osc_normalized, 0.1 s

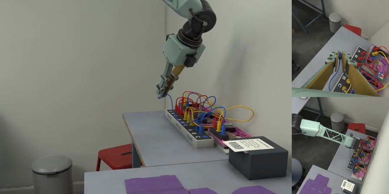R 840 491 150, -25 51 -83, 89 45 1, 10. Base. Camera 550 -660 385, 19 96 -21, 98 -19 0

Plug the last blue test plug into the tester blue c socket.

[0.017, -0.106, 0.042, -0.112, -0.086, 0.138, 1.00, 0.000, 0.000, 0.000]
